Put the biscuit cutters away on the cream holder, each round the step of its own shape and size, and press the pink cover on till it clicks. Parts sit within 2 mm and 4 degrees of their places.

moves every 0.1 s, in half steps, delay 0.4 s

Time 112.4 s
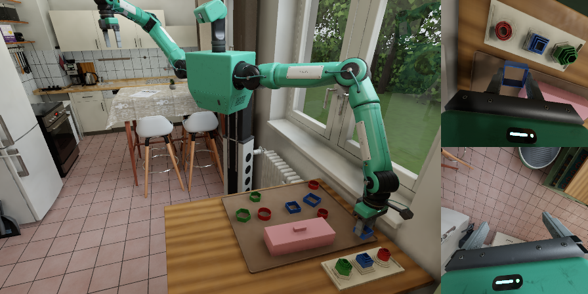C527 R362514571500600500575500434110e390485657 L624663394499600500408500462043e616539455

hold
L499496503
hold
L498500504
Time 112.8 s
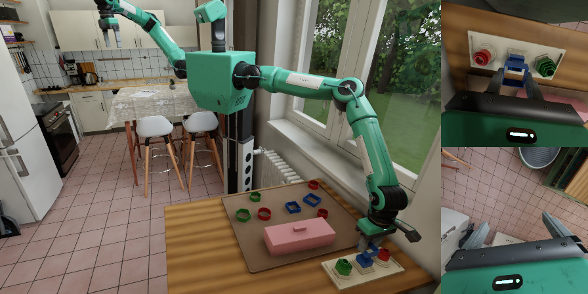C527 R362514571500600500575500434110e390485657 L620666380500600500403500475043e614554453

L499514503500502500500
L499528503
L499530503
L500528504
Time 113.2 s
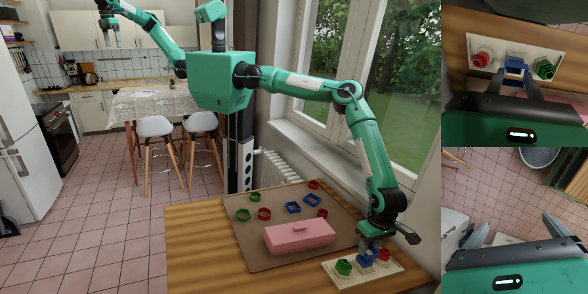C527 R362514571500600500575500434110e390485657 L620667379500600500403500475043e614555453

L500526504
L499526503
L501518502
L499512503
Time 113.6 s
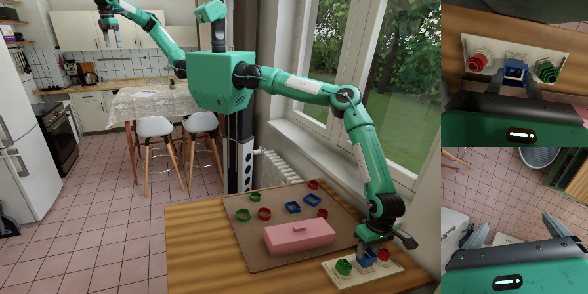C527 R362514571500600500575500434110e390485657 L620672379500600500403500476043e613560452

L501508502
L499504503
L499500503
L499498503
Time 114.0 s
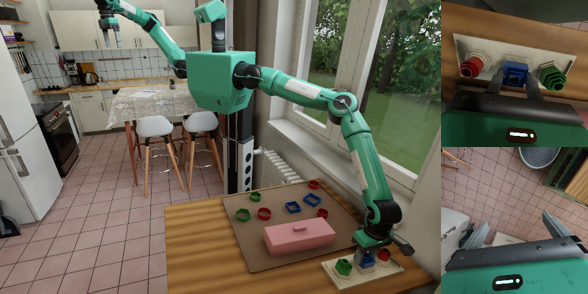C527 R362514571500600500575500434110e390485657 L620678379500600500403500476043e611566452

hold
hold
hold
L499498503500500500510
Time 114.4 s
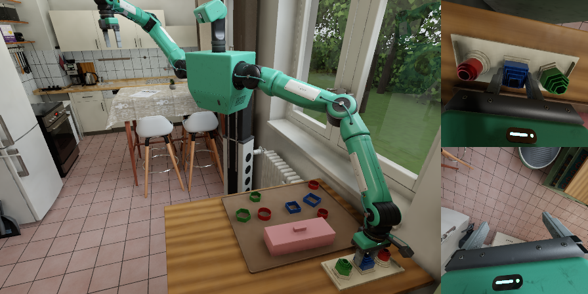C527 R362514571500600500575500434110e390485657 L620680379500600500403500475043e611567452

hold
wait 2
L500492504
L500466507
L498440515
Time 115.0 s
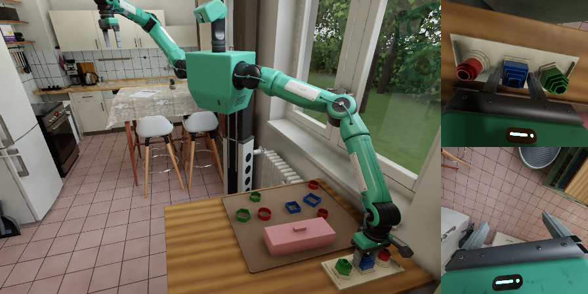C527 R362514571500600500575500434110e390485657 L620680379500600500403500475053e610567452

L495436543498494501500
L490448573498490501503
L487464592500488500500e512398516
L485478600501488502500e508418516
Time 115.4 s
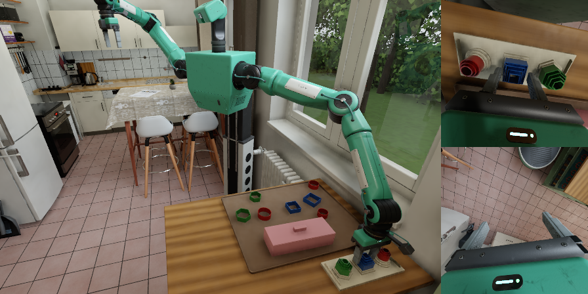C527 R362514571500600500575500434110e390485657 L620676380500600500403500475053e612564452

L484490601501488502500
L485498600503488501500
L485502600501486502500
L484502598500486500500
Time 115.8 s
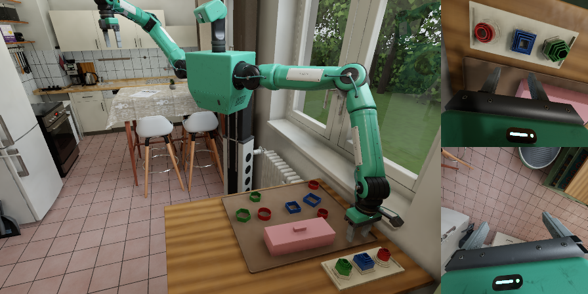C527 R362514571500600500575500433110e390485657 L617666396500600499405500468056e616541455

L484506598500488500500
L486514597501488502500
L487528592501488502500
L489538579500490500500
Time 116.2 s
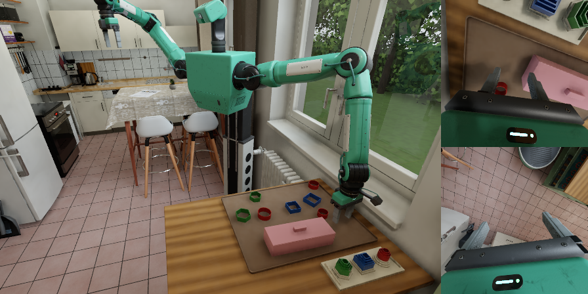C527 R362514571500600500575500434110e390485657 L614666418500600499409500459056e615528457

L491544552
L496542524502498499500
L500526507
hold
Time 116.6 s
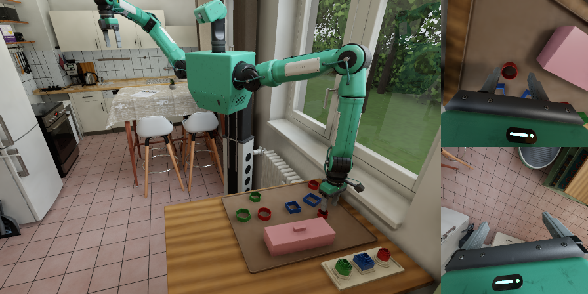C527 R362514572500600500575500434110e390485657 L611671438500600499413499451056e612524455

hold
hold
L499498503
hold
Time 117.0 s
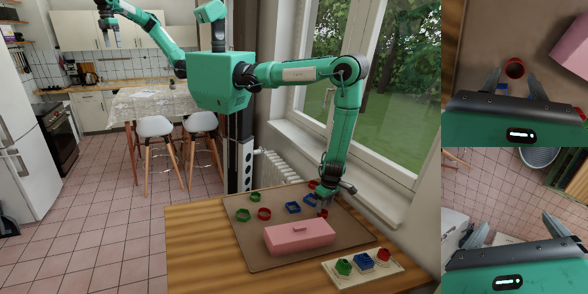C527 R362514571500600500575500434110e390485656 L610678443500600500414500449056e607531449

L500506500
L500520500
L501528502499500503500
L501526502
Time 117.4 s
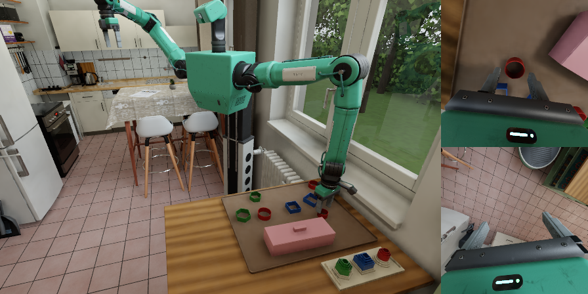C527 R362514571500600500575500434110e390485657 L610678443500600500414500449056e607531448

L501518502
L502508503
L500502500
L501500502
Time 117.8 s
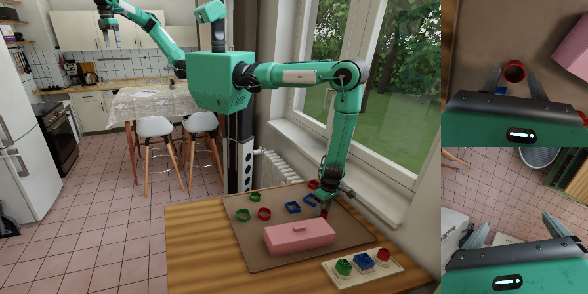C527 R362514571500600500575500434110e390485657 L610683442499600500414499449056e608535449

hold
hold
L501498502500500500481
hold
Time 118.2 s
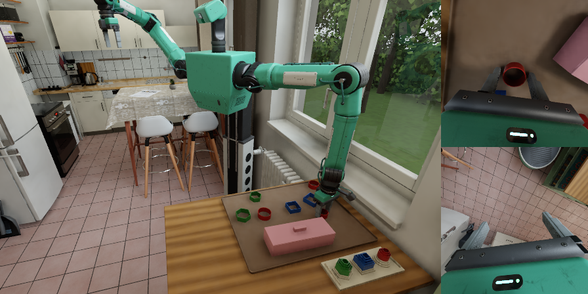C527 R362514571500600500575500434110e390485657 L610685442499600500414499449056e609538449

hold
hold
L500486500
L500466496
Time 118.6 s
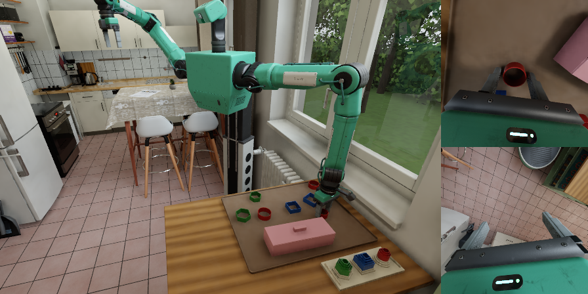C527 R362514571500600500575500434110e390485657 L610685442499600500414499449044e609538449

L500454493
L502448485
L503438463500498500500
L507436442500496500500
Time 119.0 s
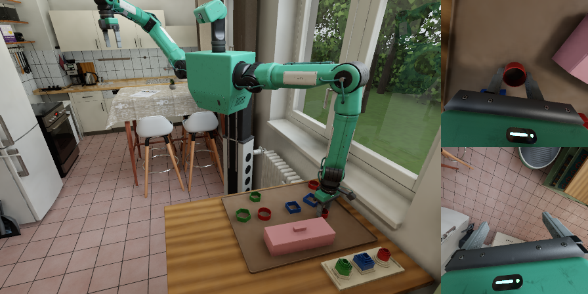C527 R362514571500600500575500434110e390485657 L610683442499600500414499449043e609537449

L513448425500496500500
L520462413500496500500
L530474407
L536486408499496498500
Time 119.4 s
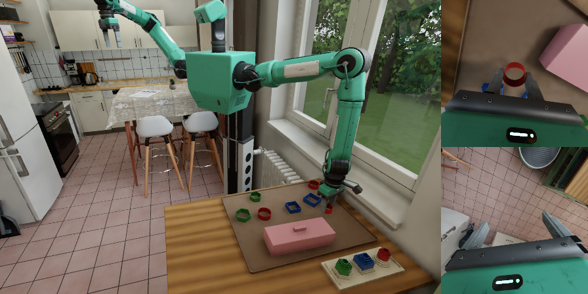C527 R362514571500600500575500433110e390485657 L611671435499600500414499448043e611527453

L543494409499496498500
L551498413500496500500
L556498419
L564500424499496498500
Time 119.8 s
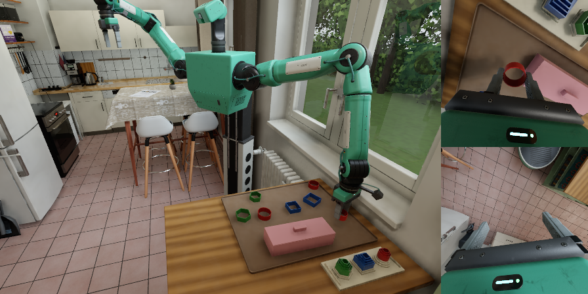C527 R362514571500600500575500434110e390485656 L616663416499600500416499446043e614525457

L567502429
L563506441497496499500
L545516462
L525522483
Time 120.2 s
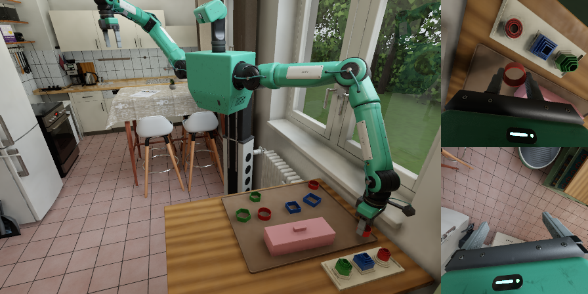C527 R362514571500600500575500434110e390485657 L628663396499600501417499444043e616536456

L510514497
hold
hold
hold
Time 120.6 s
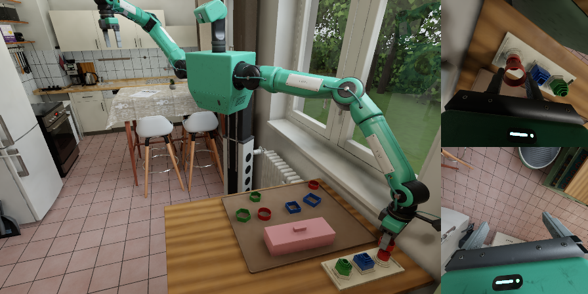C527 R363514571500600500575500434110e390485657 L639666384499600500419499442043e615552454

L501514502
L501528502
L501532502
L501528502
